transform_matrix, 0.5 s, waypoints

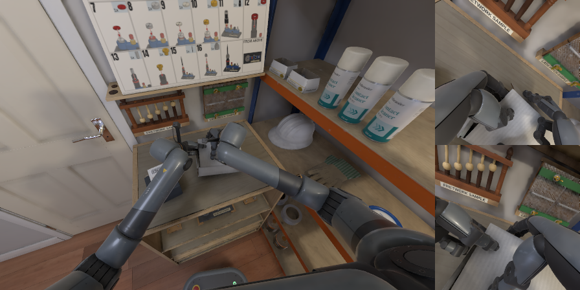R 605 -39 132, 7 26 -96, 100 1 8, 96, tips 17 -9 122, 29 105 124, 6 108 124, -13 40 67. L 604 -3 140, 26 -88 -40, -62 -47 63, 1, tips 17 -42 121, 25 -61 123, 6 -57 122, -14 -43 57. Base. Head -7 47. Camera 129 -10 652, 68 -8 -73, -12 -99 0
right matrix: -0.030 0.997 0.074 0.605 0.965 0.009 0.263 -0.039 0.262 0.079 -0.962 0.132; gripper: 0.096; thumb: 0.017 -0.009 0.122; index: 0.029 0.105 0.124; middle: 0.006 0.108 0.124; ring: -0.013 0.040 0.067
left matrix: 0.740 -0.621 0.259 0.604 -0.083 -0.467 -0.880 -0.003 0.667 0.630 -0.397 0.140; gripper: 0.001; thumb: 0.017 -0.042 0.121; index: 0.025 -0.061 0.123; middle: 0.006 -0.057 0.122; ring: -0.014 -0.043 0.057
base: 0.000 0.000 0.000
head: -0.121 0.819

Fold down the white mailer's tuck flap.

right matrix: 0.036 0.979 -0.201 0.593 0.965 0.018 0.261 -0.035 0.259 -0.203 -0.944 0.140; gripper: 0.080; index: 0.029 0.100 0.125; middle: 0.006 0.094 0.125
left matrix: 0.756 -0.606 0.249 0.608 -0.089 -0.472 -0.877 -0.002 0.649 0.641 -0.410 0.138; gripper: 0.000; thumb: 0.016 -0.057 0.115; index: 0.024 -0.047 0.117; middle: 0.006 -0.044 0.115
